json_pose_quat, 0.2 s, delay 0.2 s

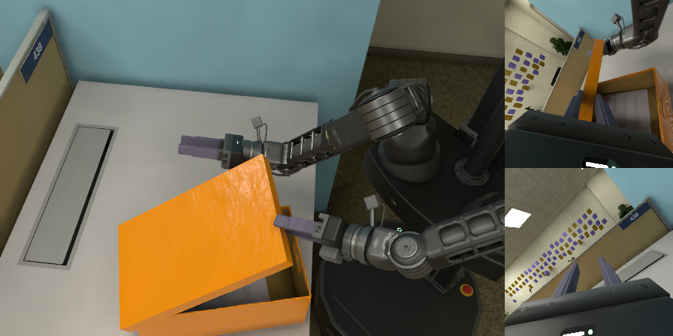R 553 -473 268, 73 -68 9, -57 -68 -46, 44. L 552 -108 362, 31 -86 -41, -46 25 -85, 28. Camera 964 257 1264, -40 -46 -80, -78 63 3
{"right": {"position": [0.553, -0.473, 0.268], "rotation": [0.097, 0.550, -0.390, 0.732], "gripper": 0.044}, "left": {"position": [0.552, -0.108, 0.362], "rotation": [0.000, 0.288, -0.790, 0.541], "gripper": 0.028}}

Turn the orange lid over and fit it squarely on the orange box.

{"right": {"position": [0.554, -0.555, 0.274], "rotation": [0.074, 0.514, -0.442, 0.731]}, "left": {"position": [0.511, -0.086, 0.284], "rotation": [-0.058, 0.233, -0.758, 0.607], "gripper": 0.000}}
